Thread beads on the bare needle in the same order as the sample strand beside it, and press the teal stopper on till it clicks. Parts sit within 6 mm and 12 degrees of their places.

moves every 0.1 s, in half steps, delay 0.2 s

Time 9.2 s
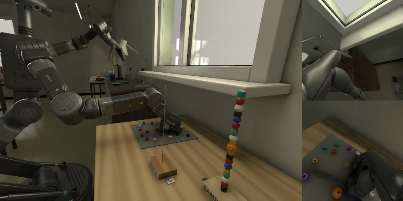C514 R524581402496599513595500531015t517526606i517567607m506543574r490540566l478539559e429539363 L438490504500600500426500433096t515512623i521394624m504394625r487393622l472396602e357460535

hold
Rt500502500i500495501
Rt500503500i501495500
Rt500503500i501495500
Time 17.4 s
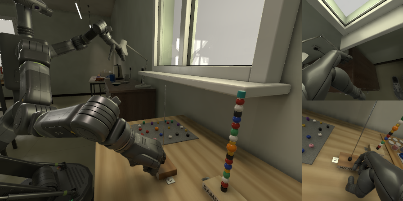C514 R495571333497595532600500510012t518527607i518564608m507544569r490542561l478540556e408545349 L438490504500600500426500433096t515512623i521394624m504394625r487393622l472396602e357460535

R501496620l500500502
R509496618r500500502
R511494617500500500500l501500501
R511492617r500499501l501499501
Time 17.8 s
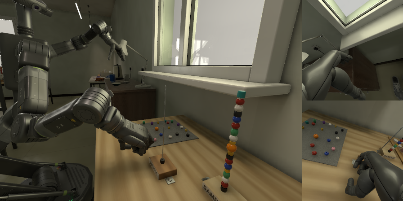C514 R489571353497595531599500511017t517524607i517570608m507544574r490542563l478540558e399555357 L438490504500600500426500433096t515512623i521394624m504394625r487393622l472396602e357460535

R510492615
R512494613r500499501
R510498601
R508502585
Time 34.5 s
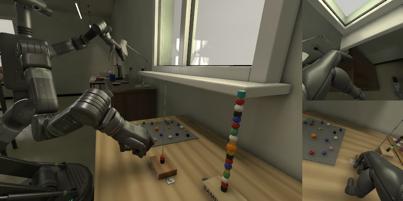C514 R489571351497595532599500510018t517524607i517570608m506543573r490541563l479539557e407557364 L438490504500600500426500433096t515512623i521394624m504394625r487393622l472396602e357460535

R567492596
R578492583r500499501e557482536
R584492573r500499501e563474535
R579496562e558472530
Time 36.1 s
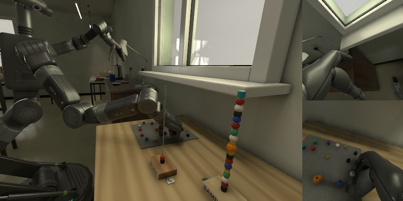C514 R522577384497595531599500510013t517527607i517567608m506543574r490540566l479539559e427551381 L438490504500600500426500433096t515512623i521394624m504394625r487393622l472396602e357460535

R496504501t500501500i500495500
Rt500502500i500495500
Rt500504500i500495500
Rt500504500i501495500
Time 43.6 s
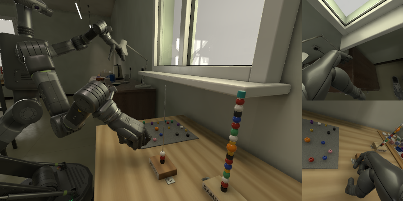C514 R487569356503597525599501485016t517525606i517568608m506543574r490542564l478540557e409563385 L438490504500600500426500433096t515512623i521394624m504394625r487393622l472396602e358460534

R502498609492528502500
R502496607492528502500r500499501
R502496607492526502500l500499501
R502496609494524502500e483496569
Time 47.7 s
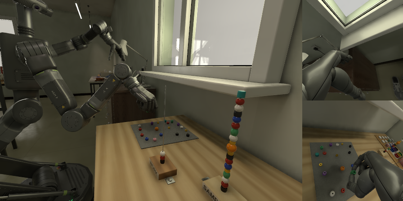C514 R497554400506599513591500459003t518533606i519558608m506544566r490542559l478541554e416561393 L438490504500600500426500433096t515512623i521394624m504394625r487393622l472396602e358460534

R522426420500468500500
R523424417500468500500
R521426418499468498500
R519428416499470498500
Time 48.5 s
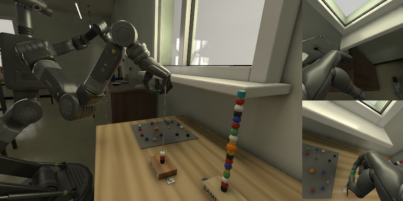C514 R507525365500599514600500502003t518533606i519558608m506544566r490542559l478541554e433538368 L438490504500600500426500433096t515512623i521394624m504394625r487393622l472396602e357460535

R507438409
R506454422499498498500
R504474439
R502496462
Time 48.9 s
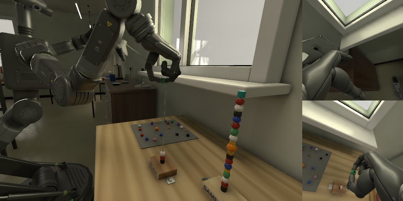C514 R509513347498599514599501510003t518533606i519558608m506544566r490542559l478541554e437522357 L438490504500600500426500433096t515512623i521394624m504394625r487393622l472396602e357460535

R501508479
hold
hold
hold
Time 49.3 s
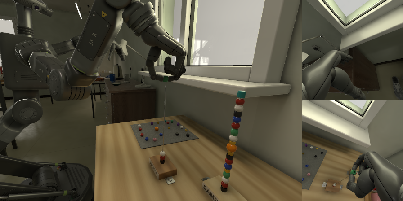C514 R510513339499599514599500511003t518533606i519558608m506544566r490542559l478541554e437516354 L438490504500600500426500433096t515512623i521394624m504394625r487393622l472396602e357460535

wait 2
R498500501
R498504499
R498506499
R498508501
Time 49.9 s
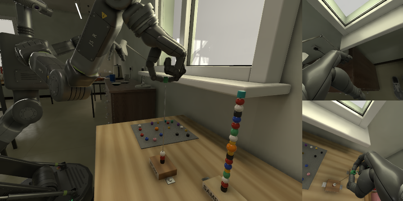C514 R510513339499599514599500510003t518533606i519558608m506544566r490542559l478541554e437517354 L438490504500600500426500433096t515512623i521394624m504394625r487393622l472396602e357460535

R498508501
R498508501
R498504501
hold
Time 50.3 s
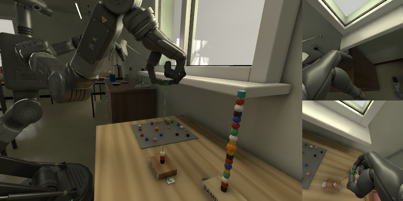C514 R510515339499599514599500510003t518533606i519558608m506544566r490542559l478541554e437518354 L438490504500600500426500433096t515512623i521394624m504394625r487393622l472396602e357460535

hold
hold
R496524501513500501500
R496556501523500502500
R496588501528500503500
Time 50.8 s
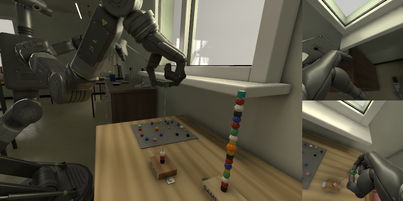C514 R510516339499599514599500510003t518533606i519558608m506544566r490542559l478541554e437519355 L438490504500600500426500433096t515512623i521394624m504394625r487393622l472396602e357460535

R496606501524500504500
R496616501
R498614501504500501500
R498612501
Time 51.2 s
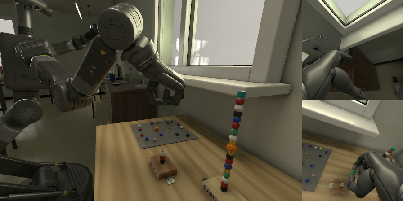C514 R510532340497595531599500510003t518533606i519558608m506544566r490542559l478541554e435527358 L438490504500600500426500433096t515512623i521394624m504394625r487393622l472396602e357460535

R496608501
R496590501
R498564501
R498532501
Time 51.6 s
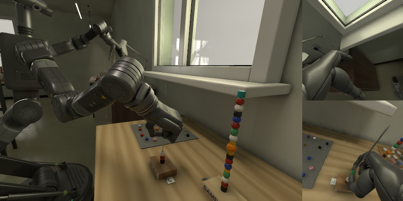C514 R510556340496594533599500510003t518533606i519558608m506544566r490542559l478541554e430537362 L438490504500600500426500433096t515512623i521394624m504394625r487393622l472396602e357460535

hold
hold
hold
R498496501t500501500
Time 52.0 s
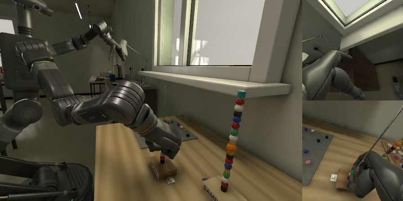C514 R510565340496594533599500510003t518533606i519558608m506544566r490542559l478541554e429540363 L438490504500600500426500433096t515512623i521394624m504394625r487393622l472396602e357460535

R497496495t500501500i500499499
R490494478t500499500i500501500
R478492463i500501500
R444494461t500497500i500501500
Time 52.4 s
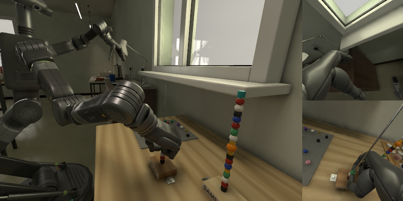C514 R510565339496594533599500510003t518533607i518559608m506544566r490542559l478541554e429540363 L438490504500600500426500433096t515512623i521394624m504394625r487393622l472396602e357460535

R413500478500502500500t500495500i500505500m500500502r500500502l500500501
R402504514496506501500t499493500i499508499m500500505r500500503l500500503
R415506552494512502500t499496500m500500506r500500504
R449508586494514502500m500500505e458570575
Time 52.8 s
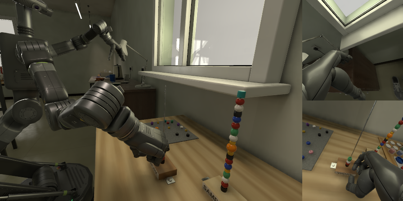C514 R498565333497595532600500509009t518529606i518563608m506544567r490542560l478541554e423543361 L438490504500600500426500433096t515512623i521394624m504394625r487393622l472396602e357460535

R481506607494516502500r500500502l500500502e475556585
R506504614492518502500m500500502r500500502
R518504613492520502500
R522502612492520502500
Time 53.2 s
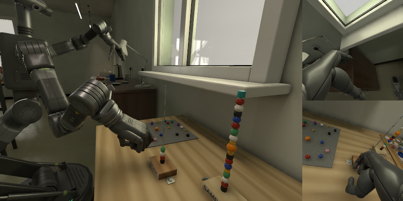C514 R489567350500596528600501498014t517526606i517568607m506544573r490542563l478540557e414558375 L438490504500600500426500433096t515512623i521394624m504394625r487393622l472396602e357460535

R524502612492520500500r500499501l501499501
R524500612492520500500
R526500611492520500500r500499501
R527498609494520500500r500499501l500499501e502500578
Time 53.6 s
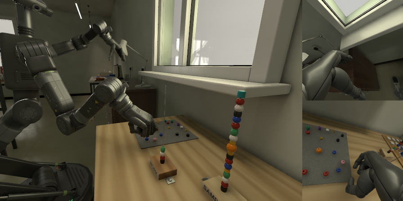C514 R493568370502597522599501485014t517526606i517568607m506544574r490541564l478540558e411563391 L438490504500600500426500433096t515512623i521394624m504394625r487393622l472396602e358460534

R527498609494518500500e502498560
R527498609494516502500e502498522
R527502609494514502500e506496509
R527502607496510501500e515492510
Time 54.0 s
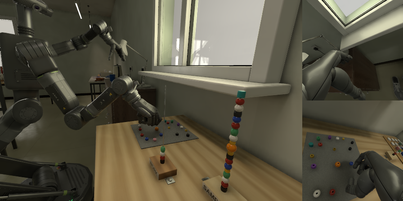C514 R499568392504598517596500472014t517526606i517568607m506544574r490540566l478539559e411564405 L438490504500600500426500433096t515512623i521394624m504394625r487393622l472396602e358460534

R527502607498506499500e520488520
R523506593e517488526
R519508578e516490521
R513512555e513494501
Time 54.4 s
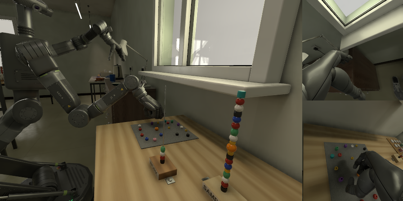C514 R506569417505599512593500464014t517526606i517568607m506544574r490540566l478539560e414563408 L438490504500600500426500433096t515512623i521394624m504394625r487393622l472396602e358460534

R507514533e507496494
R502510514
hold
hold
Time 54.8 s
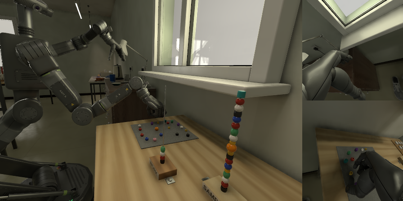C514 R509572427505599512593500464014t517526606i517568607m506544574r490540566l478539560e416561410 L438490504500600500426500433096t515512623i521394624m504394625r487393622l472396602e358460534

hold
R507516488t500505500i500495500
R515534477
R511536480t501504500
R502524493i501495500
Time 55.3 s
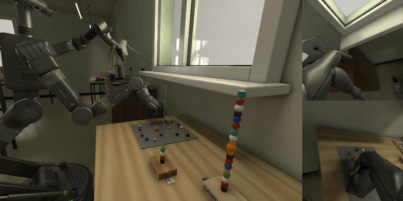C514 R509574427505599513593500464013t517527606i517567607m506544574r490540566l478539560e416561409 L438490504500600500426500433096t515512623i521394624m504394625r487393622l472396602e358460534

R498512501t501501500
R496504501t500502500i501495500
Rt499503500i500495500
R498498499t500503500i500495500
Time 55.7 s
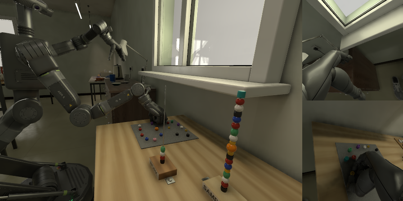C514 R511580424505599513593500464006t518531606i518560608m507544574r490540566l478539560e415562408 L438490504500600500426500433096t515512623i521394624m504394625r487393622l472396602e358460534

Rt500503500i500495500
R498498501t500500499i500499499
Rt500502498i500498498m500500497r500500497l501501498
hold
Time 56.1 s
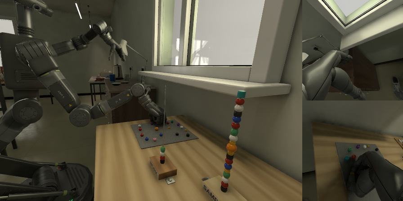C514 R511580424505599513593500464002t518533607i518556608m507544574r490540566l478539560e415562407 L438490504500600500426500433096t515512623i521394624m504394625r487393622l472396602e358460534

Rt501504499i501496499m500500497r500500497l501500497
Rt500503499i501496498m500500497r500500497l500500498
Rm500500497l500500498
R498496501m500500497r500501498l500501498
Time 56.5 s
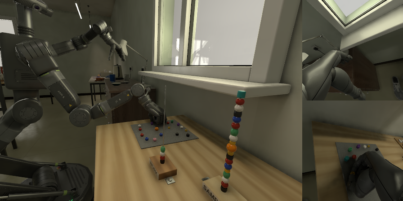C514 R511580424505599513593500464001t518534606i518557608m507544571r490540563l479539557e415562408 L438490504500600500426500433096t515512623i521394624m504394625r487393622l472396602e358460534

R498486499
R498472494
R499448482m500500498r499501498l500501499
R498428468
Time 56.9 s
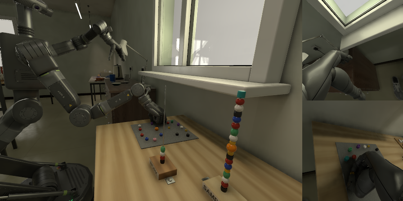C514 R511580424505599513593500464001t518534606i519556608m507544568r490541561l479540555e415562408 L438490504500600500426500433096t515512623i521394624m504394625r487393622l472396602e358460534

R498418445500496500500
R497418426500490500500
R498422414501486502500
R497428412501484502500
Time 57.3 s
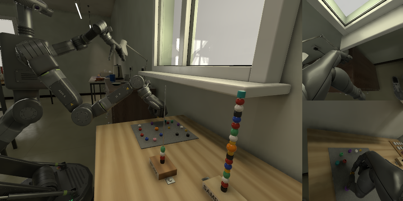C514 R511567418505599513594500465001t518534606i519556608m507544566r490541559l478541554e419560405 L438490504500600500426500433096t515512623i521394624m504394625r487393622l472396602e358460534

R498428409500482500500
R497432412500480500500
R497428410500478500500
R497428412500476500500
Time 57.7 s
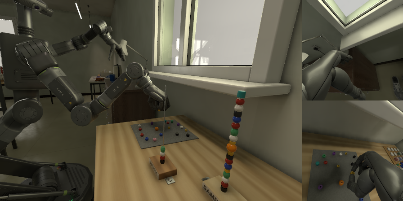C514 R511553400503599513597500475001t518534606i519556608m507544566r490541559l478541554e426555394 L438490504500600500426500433096t515512623i521394624m504394625r487393622l472396602e358460534

R497428412500478500500
R497428412500478500500
R497426412500480500500
R497428412500480500500
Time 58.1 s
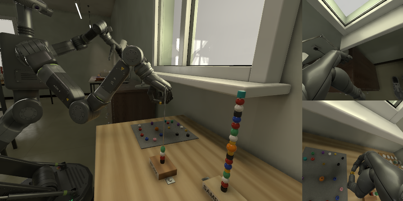C514 R511539381501599514600500491001t518534606i519556608m507544566r490541559l478541554e433546382 L438490504500600500426500433096t515512623i521394624m504394625r487393622l472396602e357460534

R497428412499482498500
R497430410499486498500
R496432408500490500500
R495436410
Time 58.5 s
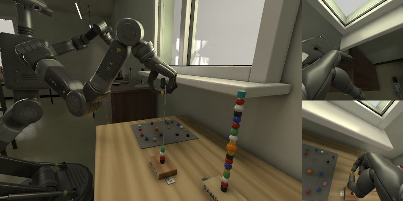C514 R511525363499599514600500506001t518534606i519556608m507544566r490541559l478541554e438533370 L438490504500600500426500433096t515512623i521394624m504394625r487393622l472396602e357460535

R496450422
R496470437499500498500
R496494462
R497508482
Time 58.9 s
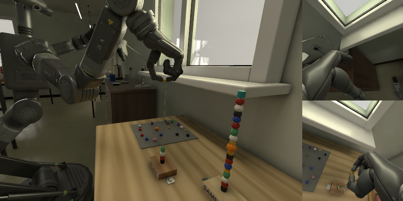C514 R510512345498599514599501510001t518534606i519556608m507544566r490541559l478541554e440519360 L438490504500600500426500433096t515512623i521394624m504394625r487393622l472396602e357460535

hold
R498502501
hold
hold
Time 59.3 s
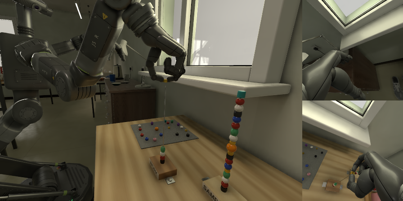C514 R510513339499599514599500511001t518534606i519556608m507544566r490541559l478541554e439517358 L438490504500600500426500433096t515512623i521394624m504394625r487393622l472396602e357460535

hold
R499500498
R499504498
R499506498
R498508501
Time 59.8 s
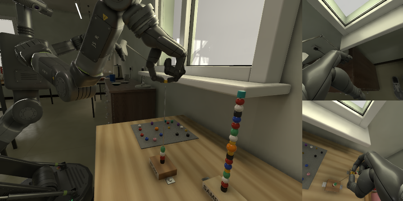C514 R510513339499599514599500511001t518534606i519556608m507544566r490541559l478541554e439517358 L438490504500600500426500433096t515512623i521394624m504394625r487393622l472396602e357460535

R498508501
R496506501
hold
hold
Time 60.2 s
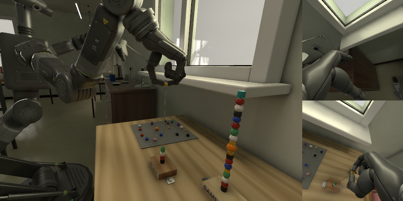C514 R511516339499599514599500510001t518534606i519556608m507544566r490541559l478541554e439518358 L438490504500600500426500433096t515512623i521394624m504394625r487393622l472396602e357460535

hold
R499524502511500501500
R499552502521500503500t500502500i501495498
R498582501528500503500
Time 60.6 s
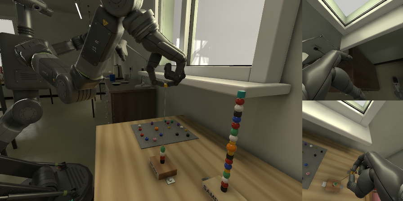C514 R510516339499599514599500510001t518534606i519556608m507544566r490541559l478541554e439519358 L438490504500600500426500433096t515512623i521394624m504394625r487393622l472396602e357460535

R498596501525500502500
R496604501515500502500
R496604501
R496602501
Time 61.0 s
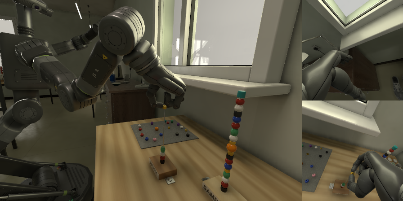C514 R511534340497595532599500510001t518533607i519555608m507544566r490541559l478541554e438526361 L438490504500600500426500433096t515512623i521394624m504394625r487393622l472396602e357460535

R498600501
R498582501
R498560501
R496530501
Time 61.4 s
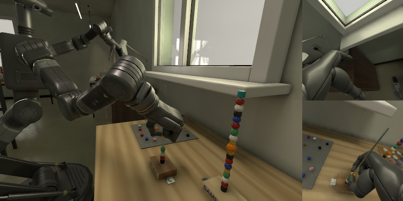C514 R511555340496594533599500511001t518533607i519555608m507544566r490541559l478541554e434535365 L438490504500600500426500433096t515512623i521394624m504394625r487393622l472396602e357460535

hold
hold
hold
R498496499t500502499i500498498
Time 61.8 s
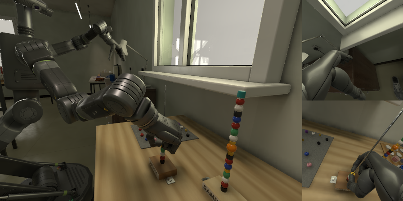C514 R510561340496595532599500510001t518533607i519556608m507544566r490541559l478541554e432538366 L438490504500600500426500433096t515512623i521394624m504394625r487393622l472396602e357460535

R497494495t500499500i500499500
R490492478i500501500
R477492461t500498500i500502500
R444500461t500497500i500502499
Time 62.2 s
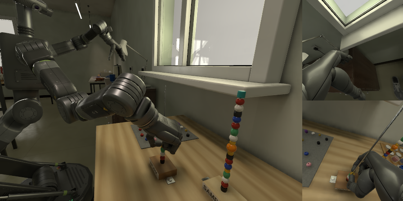C514 R510561339496595532599500510002t518533607i519556609m507544566r490541559l478541554e432538366 L438490504500600500426500433096t515512623i521394624m504394625r487393622l472396602e357460535

R411504476t500495500i500506499m500500502r500500501l500499501
R402512512t499491500i498511499m500500505r500500503l500500502
R412514549i498510500m500500506r500500504l500500502
R448516584t500497499m500500505l500500502
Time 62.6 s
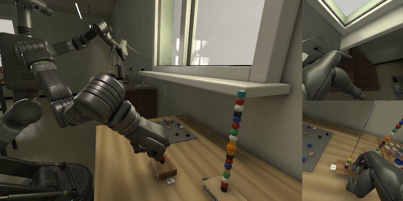C514 R498562332497595532599500510009t518529607i519561608m507544567r490541560l478541554e427541363 L438490504500600500426500433096t515512623i521394624m504394625r487393622l472396602e357460535

R484514604498498501500m500500503r500500502
R514512614t500501500m500500502r500500502l500500502e496534578
R528510613r500500502
R537508608500500500500r500500502l501500501
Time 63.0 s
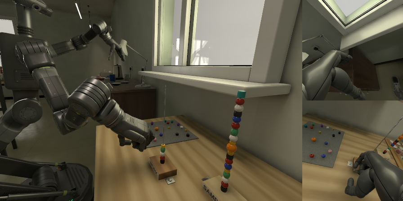C514 R489565349497595531599500510018t517524606i517569608m507543573r490541563l478541557e419555375 L438490504500600500426500433096t515512623i521394624m504394625r487393622l472396602e357460535

R545506606l501499501
R550506602r500499501
R555506597
R549510584l500499501e517492547
